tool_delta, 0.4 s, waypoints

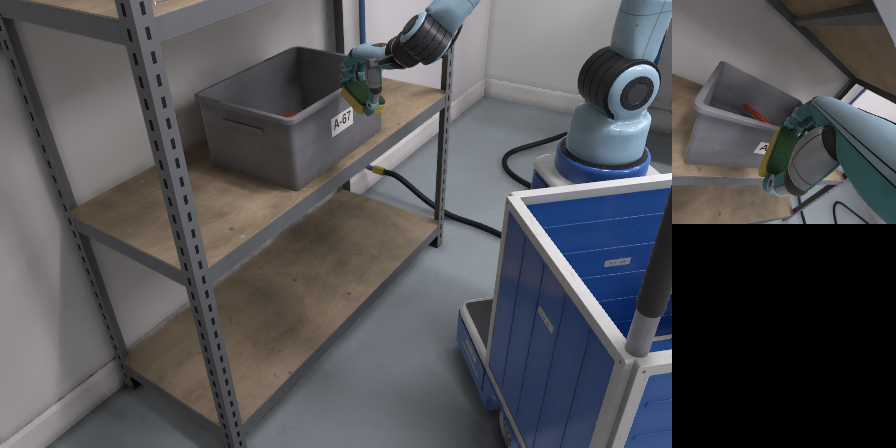R 24 528 1286, -23 93 28, -48 -36 80, 77, tips 19 7 148, 25 101 149, 4 102 149, -15 98 145, -33 98 130. Camera 1344, -3 56 83, 100 5 0

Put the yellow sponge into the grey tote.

R542600488494499513484t499506500i500498500m500498500r500498500l500500500
